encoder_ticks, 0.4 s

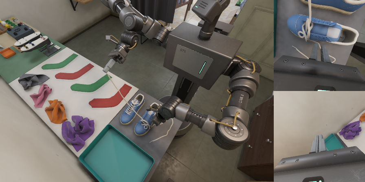R joints 148 45 -119 142 -66 -40 34, 544 -269 466, 96 8 -26, -8 -82 -56, 1. L joints 92 12 -99 106 -66 -3 98, 465 4 98, 2 -26 -97, -100 -8 0, 12. Torso joints 719. Base. Camera 767 148 920, -41 -39 -83, -65 76 -4
3728,2563,690,3660,1301,1594,2430,1,3090,2183,922,3250,1293,2016,3158,12,719,0,0,2048

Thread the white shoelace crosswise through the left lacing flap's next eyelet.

3730,2571,694,3655,1304,1601,2417,0,3090,2183,922,3250,1293,2016,3158,12,719,0,0,2048
